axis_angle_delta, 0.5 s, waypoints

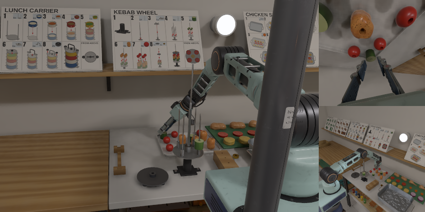R 798 111 57, 43 44 -79, -71 70 1, 42. Base. Camera -401 375 603, 93 -18 -32, -19 -98 1

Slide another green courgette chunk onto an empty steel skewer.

position: 0.0 0.0 -2.0; rotation: -0.10 -0.99 -0.12 0.2
base: 0.0 0.0 0.0
